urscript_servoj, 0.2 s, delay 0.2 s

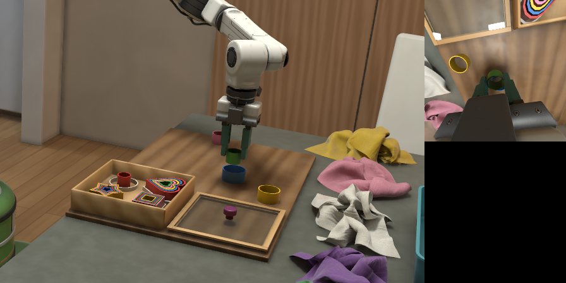R joints -45 66 98 80 -67 -79 41, 827 -13 103, 1 0 -100, -98 -18 -1, 36. Torso joints 504. Base. Camera 1385 -1466 643, -37 87 -32, 90 42 11
servoj([-0.7831, 1.1605, 1.7039, 1.4015, -1.1772, -1.3762, 0.7100])
rq_move(157)
set_torso([0.504])
set_base([0.000, 0.000, 0.0000])

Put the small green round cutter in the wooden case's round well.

servoj([-0.7362, 1.1055, 1.7696, 1.7020, -1.0745, -1.4502, 0.3591])
rq_move(164)
set_base([0.000, 0.000, 0.0006])
